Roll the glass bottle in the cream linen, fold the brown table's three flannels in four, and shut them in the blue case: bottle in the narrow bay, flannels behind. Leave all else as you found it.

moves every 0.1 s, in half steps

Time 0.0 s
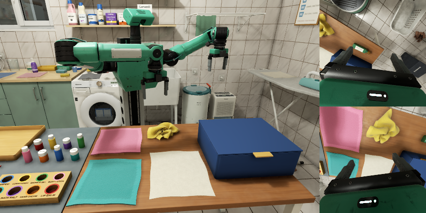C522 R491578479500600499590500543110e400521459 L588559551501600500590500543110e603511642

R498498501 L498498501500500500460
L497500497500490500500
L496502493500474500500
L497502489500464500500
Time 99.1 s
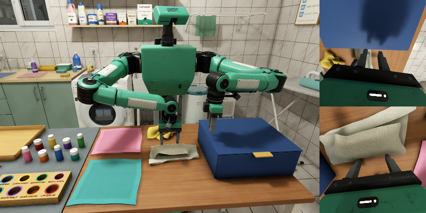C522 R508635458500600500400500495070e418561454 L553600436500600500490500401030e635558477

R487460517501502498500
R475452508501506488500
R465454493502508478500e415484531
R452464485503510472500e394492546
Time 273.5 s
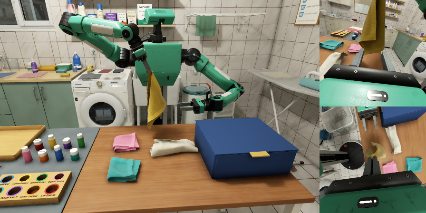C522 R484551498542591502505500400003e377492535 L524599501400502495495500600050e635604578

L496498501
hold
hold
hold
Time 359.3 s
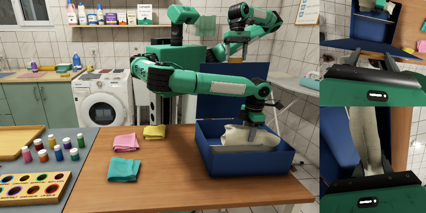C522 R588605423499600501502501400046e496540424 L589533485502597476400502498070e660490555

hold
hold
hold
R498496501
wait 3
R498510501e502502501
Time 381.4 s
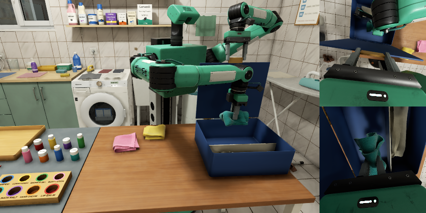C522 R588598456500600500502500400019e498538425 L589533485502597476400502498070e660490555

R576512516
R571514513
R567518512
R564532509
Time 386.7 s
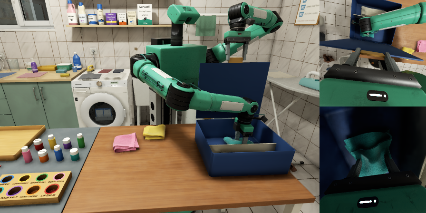C522 R601638459500600500503500400076e515561433 L589533485502597476400502498070e660490555

hold
hold
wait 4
R498484501
R498466501
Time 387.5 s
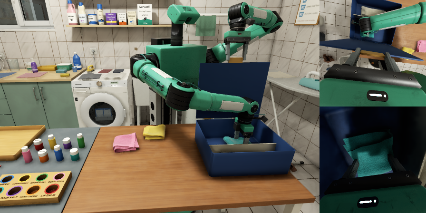C522 R601637459500600500503500400084e515560433 L589533485502597476400502498070e660490555

R498450499
R496440499499502498500
R496436499
R496436501500500500500
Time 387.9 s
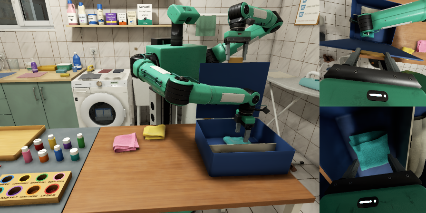C522 R601625459501600500502500400084e514553431 L589533485502597476400502498070e661490555

R494438500
R492436498
R491436495
R489440495
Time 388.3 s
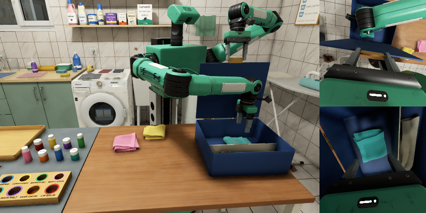C522 R600611459500600500502500400084e512546430 L589533485502597476400502498070e661490555

R491452495
R492466498
R494482500
hold
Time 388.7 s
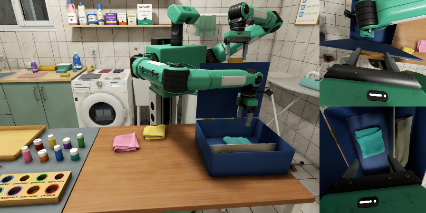C522 R599604458500600500502500400084e511542430 L589533485502597476400502498070e661490555

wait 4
R498500501
hold
hold
hold
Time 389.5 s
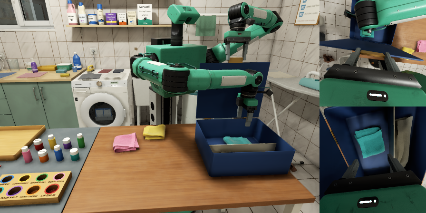C522 R599604458500600500502500400084e511542430 L589533485502597476400502498070e661490555

R474492497500498500496
R447488490
R426486484500498500500
R412486480500496500500
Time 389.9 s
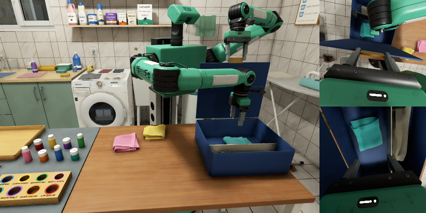C522 R587602455500600500504500400080e501541426 L589533485502597476400502498070e661490555

R406486481500496500500
R405488483500496500500
R405490485499496502500
R405494485499496502500
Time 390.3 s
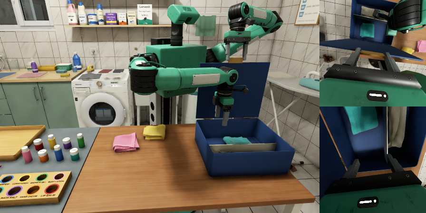C522 R566599451500600499507499400080e481540421 L589533485502597476400502498070e661490555

R404496487502496501500e406498493
R404498489502494501500e405496499
R406502489499494502500
R406504489499496502500
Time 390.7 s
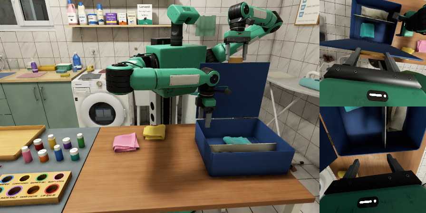C522 R545600448500600500511500401080e460539421 L589533485502597476400502498070e661490555

R403504491500496500500
R405506491500494500500
R407508492499494502500
R405510493499494502500e402504534
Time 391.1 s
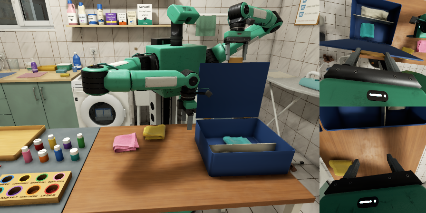C522 R524602446500600500515500401080e437541425 L589533485502597476400502498070e661490555

R406512495
R408512496500496500500
R410518496502494501500
R410524496502494501500
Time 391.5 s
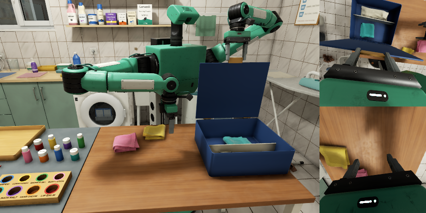C522 R504606445501600500519500402080e414544436 L589533485502597476400502498070e661491555

R414532497500494500500
R413538499499494502500
R413542499499494502500
R417542500500494500500
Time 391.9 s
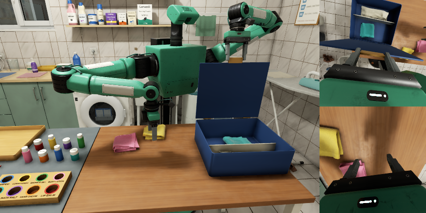C522 R487613444500600500523500403080e395548452 L589533485502597476400502498070e661491555

R437534502
R458522501498498501500
R479510501
R493502502500500500500
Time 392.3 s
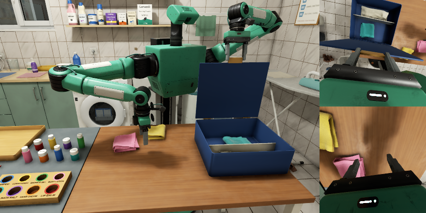C522 R477619444500600500526500403080e387549462 L588533485502597476400502497070e661491555

hold
R501498502
hold
hold
R501498502
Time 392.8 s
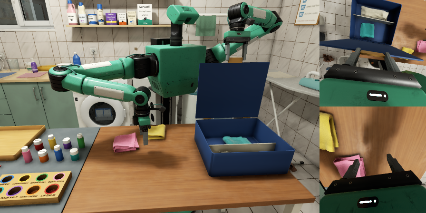C522 R477619444500600500525500403080e387549462 L588533485502597476400502497070e661491555

R503498503
hold
R501498502
hold
hold
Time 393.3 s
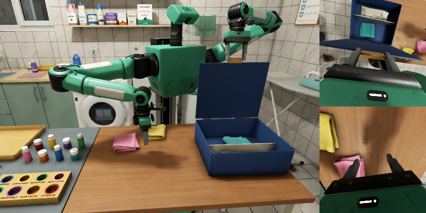C522 R477619444500600500525500403080e387549462 L588533485502597476400502497070e661491555

L501496502 B499500499
L506496502498500499500 B498500497
L512496501498498499500 B495501493
L519496499498496499500 B492501489
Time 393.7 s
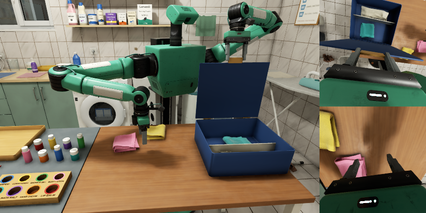C522 R475619446500600500524500403080e386549464 L588533484502597476400502497070e661491555

L525498500498496499500 B490501486
L529498500498494499500 B488501484
L532498498500494500500 B487502482
L533498499500492500500 B486502480
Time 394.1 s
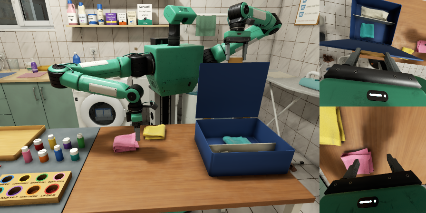C522 R467619454500600500519500402080e379549476 L589533485502597476400502498070e661493555

L533498499500492500500 B486502480
L533498499500492500500 B486501480
L532498498500492500500 B486501481
L528498497500494500500 B487501483
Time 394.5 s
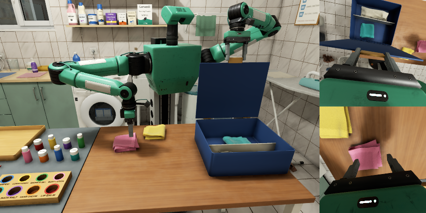C522 R458619463500600500513500401080e372549490 L589533485502597475400502498070e660496555

L523498500500494500500 B489502485
L518498501500496500500 B492501488
L515498500 B494501491
L508498500502498501500e499496502 B496500495
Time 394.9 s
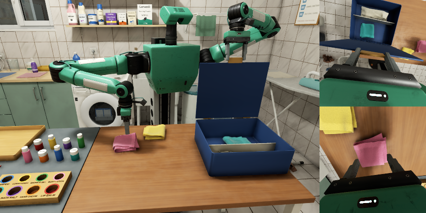C522 R454619468500600500509500400080e368549499 L589533485502597475400502498070e660498555

hold
L499498504500500500500
hold
hold
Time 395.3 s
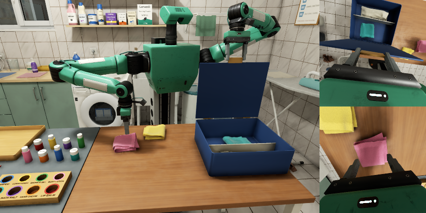C522 R454619469500600500509500400080e368549500 L589533485502597475400502498070e660497555

R494512507500500500497 L499496504498502499500
R489526511500498500500
R484538512
R487546511498496499500
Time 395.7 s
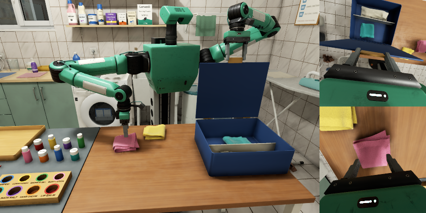C522 R451626470500600500511500401077e367550502 L589533485502597475400502498070e660497555

R489550510
R492550506
R497540503
R499528502
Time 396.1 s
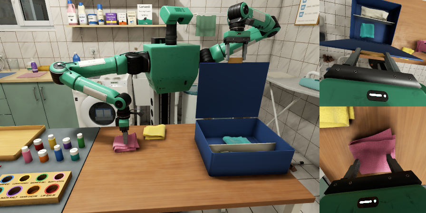C522 R450636471500600500512500401077e367551502 L589533485502597475400502498070e660497555

R499512502
hold
hold
hold
R499502502
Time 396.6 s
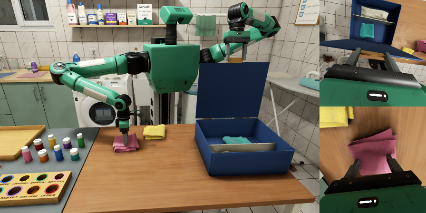C522 R450637471500600500512500401077e368552501 L589533485502597475400502498070e660497555

R499508502
R499512502
R501512502
R501512502
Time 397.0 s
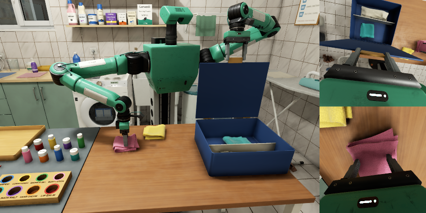C522 R450640471500600500512500401076e368552500 L589533485502597475400502498070e660497555

hold
R499502504
hold
hold
hold
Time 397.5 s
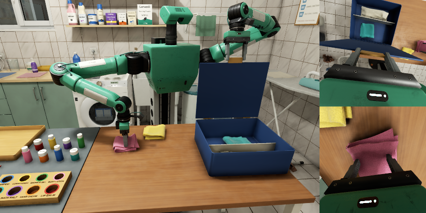C522 R450640471500600500512500401077e368553500 L589533485502597475400502498070e660497555

R499504502500500500495
hold
R499502504500500500495
R499502504
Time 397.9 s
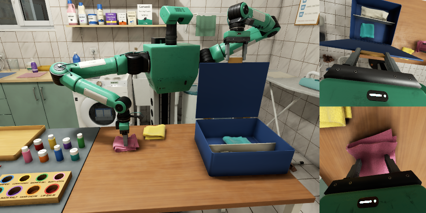C522 R450640471500600500512500401067e368553500 L589533485502597475400502498070e660497555

R501504504500500500495
hold
R499502502500500500495
R499504502
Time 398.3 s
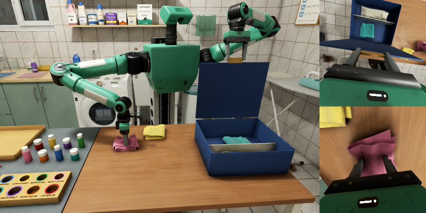C522 R450641471500600500512500401057e368553500 L589533485502597475400502498070e660497555

R499504504500500500495
hold
R499504502500500500495
hold
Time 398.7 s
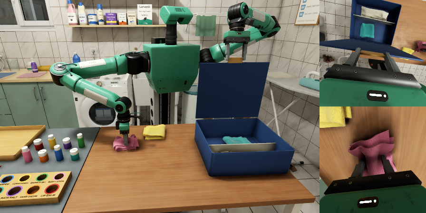C522 R450641471500600500512500401048e368553500 L589533485502597475400502498070e660497555

R499504504500500500495
hold
R499504504500500500495
hold
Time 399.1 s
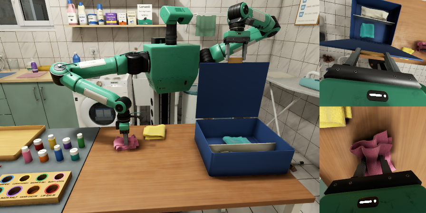C522 R450641471500600499512499401039e368553500 L589533485502597475400502498070e660497555

R499504502502500501495
hold
R499504502500500500495
hold
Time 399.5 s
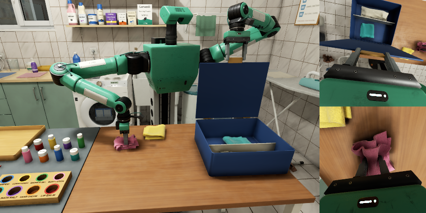C522 R450641471500600500511500401032e368553500 L589533485502597475400502498070e660497555

R499504504500500500495
hold
R499504504500500500495
hold
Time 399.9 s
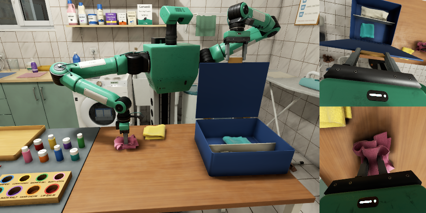C522 R450641471500600500512500401025e368553500 L589533485502597475400502498070e660497555

R499504504500500500495
hold
R499506502500500500495
hold
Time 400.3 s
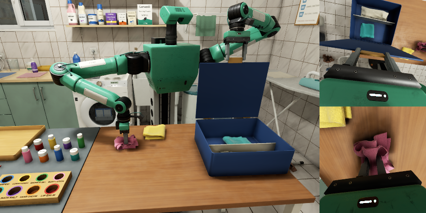C522 R450641471501600499512499401021e368553500 L589533485502597475400502498070e660497555

R499504504502500501495
hold
hold
hold
R499504502499500502495
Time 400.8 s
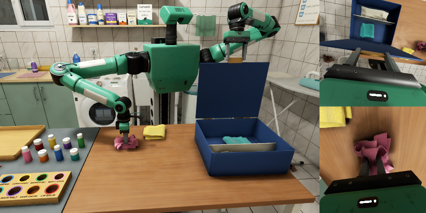C522 R450641471500600500512500401019e368553500 L589533485502597475400502498070e660497555

hold
R499504504500500500504
hold
hold
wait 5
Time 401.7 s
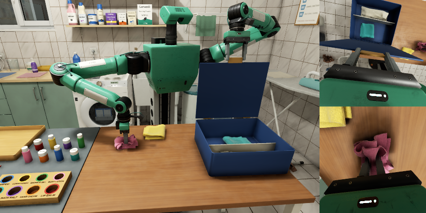C522 R450640471500600500512500401018e368553500 L589533485502597475400502498070e660497555

R499480502
R501454502
R504434501500500500504
R507422498
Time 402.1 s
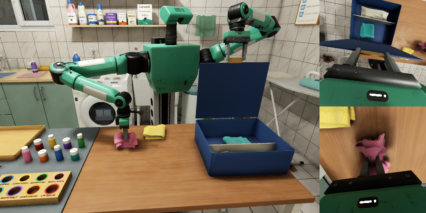C522 R450632471500600500512500401016e367551502 L589533485502597475400502498070e660497555

R522422489
R539428479500502500500
R557434472
R569438467500502500500
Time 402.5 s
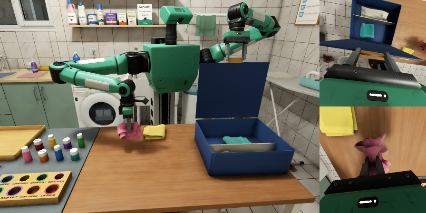C522 R459616467500600500511500401016e371550495 L589533485502597475400502498070e660497555

R575448466500504500500e559486410
R578458471
R577466477500502500500
R576474481
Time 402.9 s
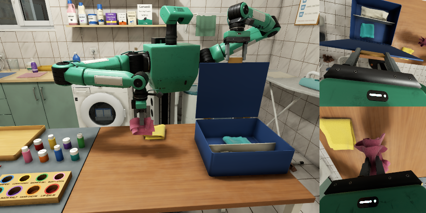C522 R476606459500600500509500400016e385547476 L588533485502597475400502498070e660497555

R577478481500502500500
R581478483e580488434
R587480484498502499500e583488437
R589482487498504499500e583492444
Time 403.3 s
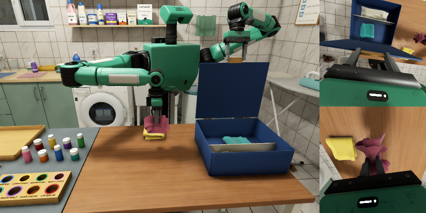C522 R494601455499600500508500400016e402545462 L589533485502597475400502498070e660496555

R590486489e586494449
R589486491e589490455
R590490495501502498500
R590492497
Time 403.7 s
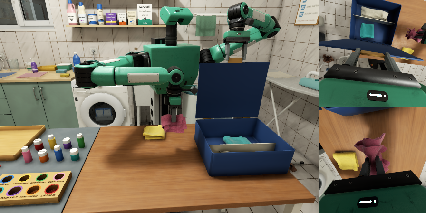C522 R512599453499600500506501400016e422543451 L589533485502597475400502498070e660497555

R591494502498502499500
R592498506
R593500508
R592500510501504498500
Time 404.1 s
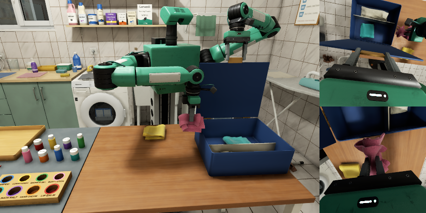C522 R535598453499600500505500400016e443543446 L589533485502597475400502498070e660497555

R591500510
R591502510
R586504513498502499500
R579508513
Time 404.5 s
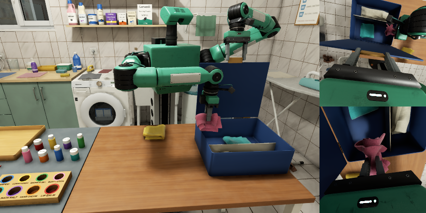C522 R556599455499600501504501400016e464544445 L589533485502597475400502498070e660497555

R568520510
R557534511e560518508
R539538510501502498500e542518507
R525536507
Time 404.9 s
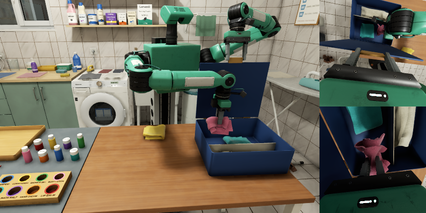C522 R569606457499600500503500400016e477547447 L589533485502597475400502498070e660496555

R509524505
hold
hold
L498496501500500500500
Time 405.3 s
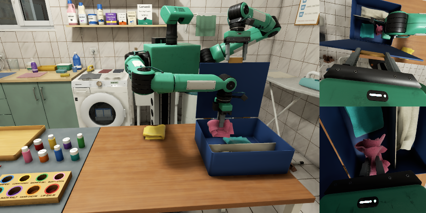C522 R571609458500600501503501400016e479548447 L589533485502597475400502498070e660497555

hold
hold
R496498501
R494498500
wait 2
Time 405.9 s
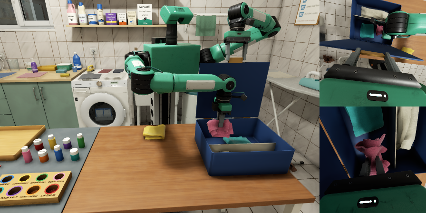C522 R570609457500600501503501400016e478548447 L589533485502597475400502498070e660497555

L497496503
hold
R501502502498502499500
R505510503
R507520506
R507526506
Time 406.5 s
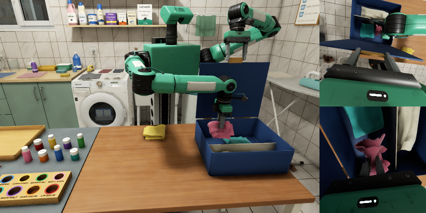C522 R571612458500600500503500400016e480550447 L589533485502597475400502498070e660497555

R507530506
R505532505
R501530502
R498530501
